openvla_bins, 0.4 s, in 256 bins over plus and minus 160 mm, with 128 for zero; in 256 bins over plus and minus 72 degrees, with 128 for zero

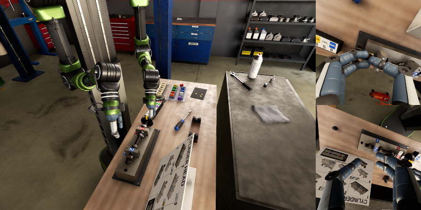R -166 103 667, 3 78 62, -13 -61 78, 35, tips 0 -27 146, 12 25 147, -12 25 147. L -33 67 936, 3 78 62, -4 62 -78, 0, tips 0 9 129, 12 -9 131, -12 -3 128. Base. Camera 1599, -2 -79 -62

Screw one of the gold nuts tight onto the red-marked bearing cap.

128 128 128 128 128 128 70 128 128 128 128 128 128 128 128 128 82 152 124 128 138 136 0 128 128 128 128 128 128 128 128 128 128 128 128
